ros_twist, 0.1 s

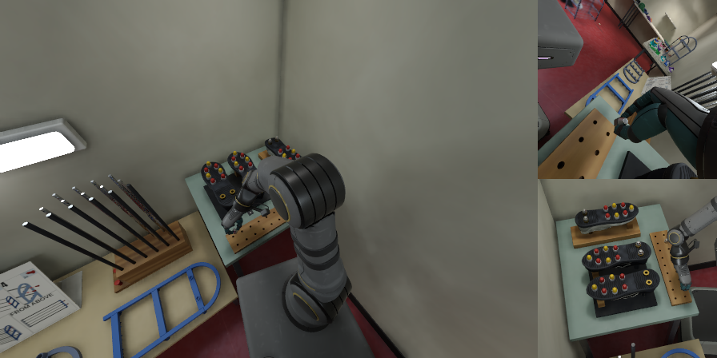R 332 159 879, 1 0 -100, -26 97 0, 5, tips 13 26 104, 14 51 105, 6 37 54. Base. Camera 13 134 1490, 63 -21 -75, -32 -95 0

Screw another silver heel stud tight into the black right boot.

twist: {linear: {x: 0.154, y: -0.029, z: 0.174}, angular: {x: 0.00, y: 0.00, z: 0.00}}
gripper: {position: 0.000}
thumb: {thumb_x: 0.000, thumb_y: 0.000, thumb_z: 0.000}
index: {index_x: 0.000, index_y: 0.000, index_z: 0.000}
middle: {middle_x: 0.000, middle_y: 0.000, middle_z: 0.000}
cmd_vel: {linear: {x: 0.000, y: 0.000}, angular: {z: 0.00}}
